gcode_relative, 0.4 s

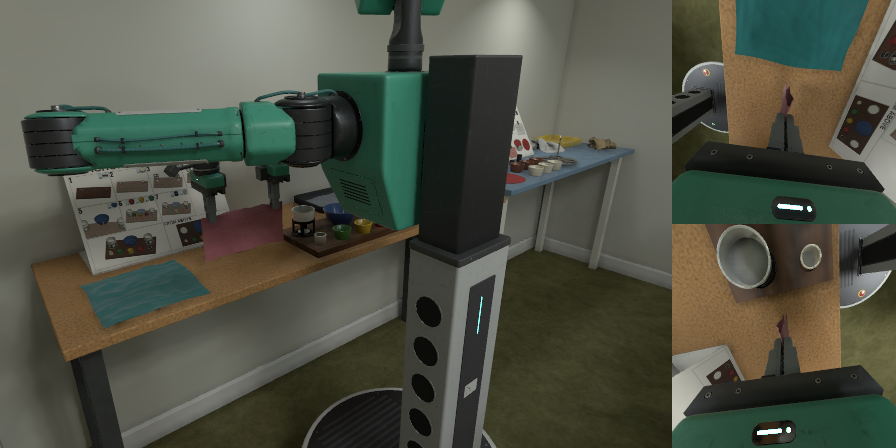R 426 113 148, 0 -1 -100, -100 4 0, 2. L 432 301 147, 0 0 -100, 100 -2 0, 2. Base. Camera -597 714 523, 73 -59 -35, -63 -78 -1

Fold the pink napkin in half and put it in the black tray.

T1 G91 G1 X-0.3 Y0.1 Z11.9 A0.0 B0.0 C0.0 S2.7
T2 G91 G1 X-0.2 Y-1.1 Z12.6 A0.0 B0.0 C0.0 S0.0
